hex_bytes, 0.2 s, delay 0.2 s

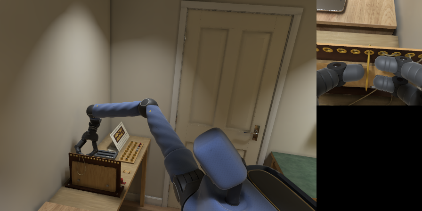R -426 862 1333, -13 72 -68, -98 0 18, 13, tips 0 -18 159, 15 17 160, -15 17 160. Base. Camera 1073, 2 33 94, 100 -7 0

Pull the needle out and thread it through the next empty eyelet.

7FD7FA807800800800FFF8008208008007D47FE8007D7801800800800
